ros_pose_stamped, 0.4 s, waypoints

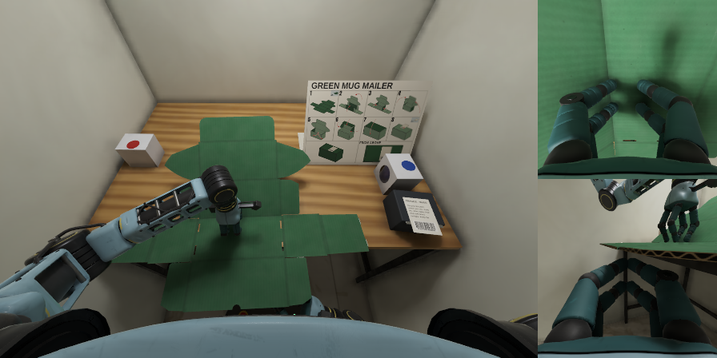R 167 -23 738, 29 93 21, 95 -30 0, 0, tips 19 -5 132, 19 7 132, -19 5 132, -19 -8 132. L 373 112 797, 1 0 -100, -100 -4 -1, 25, tips 19 20 130, 19 -21 131, -19 -21 131, -19 20 130. Base. Head 0 54. Camera 120 0 1386, 59 0 -81, 0 -100 0
right_pose: {position: {x: 0.1672, y: -0.0232, z: 0.7382}, orientation: {x: -0.507, y: -0.374, z: -0.626, w: 0.460}}
right_gripper: {position: 0.0000}
right_thumb: {thumb_x: 0.0186, thumb_y: -0.0054, thumb_z: 0.1316}
right_index: {index_x: 0.0186, index_y: 0.0068, index_z: 0.1321}
right_middle: {middle_x: -0.0186, middle_y: 0.0045, middle_z: 0.1316}
right_ring: {ring_x: -0.0186, ring_y: -0.0082, ring_z: 0.1316}
left_pose: {position: {x: 0.3726, y: 0.1120, z: 0.7973}, orientation: {x: -0.721, y: 0.692, z: -0.004, w: 0.004}}
left_gripper: {position: 0.0253}
left_thumb: {thumb_x: 0.0187, thumb_y: 0.0201, thumb_z: 0.1304}
left_index: {index_x: 0.0186, index_y: -0.0214, index_z: 0.1309}
left_middle: {middle_x: -0.0186, middle_y: -0.0211, middle_z: 0.1309}
left_ring: {ring_x: -0.0186, ring_y: 0.0200, ring_z: 0.1303}
base: {forward: 0.0000, left: 0.0000, turn_left: 0.000}
head: {pan: -0.001, tilt: 0.948}

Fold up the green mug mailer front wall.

right_pose: {position: {x: 0.1682, y: -0.0232, z: 0.7384}, orientation: {x: -0.510, y: -0.374, z: -0.624, w: 0.458}}
right_thumb: {thumb_x: 0.0186, thumb_y: -0.0009, thumb_z: 0.1298}
right_index: {index_x: 0.0186, index_y: -0.0005, index_z: 0.1293}
right_middle: {middle_x: -0.0186, middle_y: -0.0005, middle_z: 0.1286}
right_ring: {ring_x: -0.0186, ring_y: -0.0046, ring_z: 0.1304}
left_pose: {position: {x: 0.3716, y: 0.1124, z: 0.7848}, orientation: {x: -0.722, y: 0.692, z: -0.001, w: -0.004}}
left_gripper: {position: 0.0000}
left_thumb: {thumb_x: 0.0186, thumb_y: 0.0094, thumb_z: 0.1270}
left_index: {index_x: 0.0186, index_y: -0.0030, index_z: 0.1243}
left_middle: {middle_x: -0.0186, middle_y: -0.0031, middle_z: 0.1243}
left_ring: {ring_x: -0.0186, ring_y: 0.0033, ring_z: 0.1250}
base: {forward: 0.0005, left: 0.0000, turn_left: 0.000}
head: {pan: 0.002, tilt: 0.947}
